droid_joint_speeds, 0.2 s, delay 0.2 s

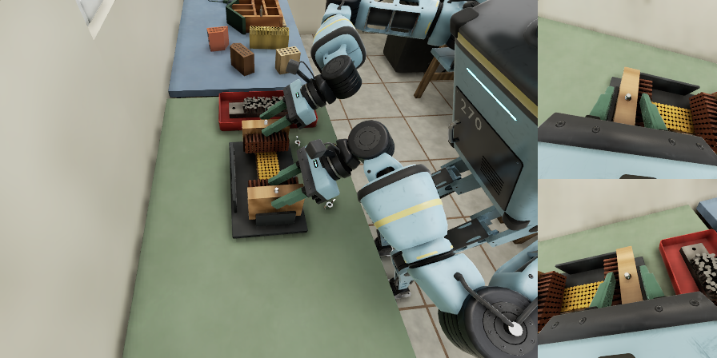R joints 117 32 -93 112 -146 81 86, 612 -105 115, 79 -1 -61, 0 -100 2, 44. L joints 99 30 -72 112 -155 89 73, 612 104 113, 79 1 -62, 1 -100 0, 47. Torso joints 367. Base. Camera 683 430 596, -10 -60 -80, -99 11 4

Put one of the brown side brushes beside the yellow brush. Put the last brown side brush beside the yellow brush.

[0.05, 0.00, 0.05, 0.01, 0.07, 0.03, -0.04, 0.55, 0.10, 0.00, 0.05, 0.02, 0.15, 0.05, -0.13, 0.55, 0.000, 0.000, 0.000, 0.00]
